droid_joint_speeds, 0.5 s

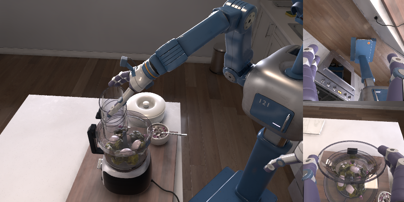R joints 159 -4 79 -40 -49 151, 690 -317 486, 55 -52 -65, -65 -76 6, 122, tips 0 -78 144, 12 54 149, -12 69 146. L joints 162 0 71 0 -90 90, 546 224 471, 0 0 -100, 0 -100 0, 126, tips 0 75 145, 12 -74 147, -12 -74 147. Torso joints 837. Camera 1008 227 988, -51 -57 -65, -75 66 1

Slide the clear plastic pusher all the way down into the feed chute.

[-0.03, -0.01, 0.15, -0.11, 0.13, 0.17, 0.15, 0.000, 0.000, 0.000, 0.000, 0.000, 0.000, 0.000, 0.000, 0.000, 0.00, 0.00, 0.00, 0.00, 0.00, 0.00, 0.00, 0.000, 0.000, 0.000, 0.000, 0.000, 0.000, 0.000, 0.000, 0.000, 0.000]
